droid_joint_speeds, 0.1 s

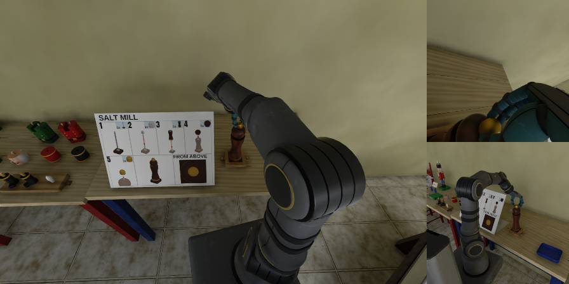R joints 38 1 42 104 -39 66 82, 461 -65 1019, -1 1 -100, 43 -90 -1, 18, tips 14 23 104, 20 54 105, 5 55 105. Torso joints 475. Base. Camera 16 140 1446, 65 -16 -74, -23 -97 0

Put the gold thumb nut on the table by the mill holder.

[-0.35, -0.30, -0.94, 0.35, 1.66, -1.00, -3.15, 0.96, 0.000, 0.000, 0.000, 0.000, 0.000, 0.000, 0.000, 0.000, 0.000, 0.000, 0.000, 0.000, 0.00]
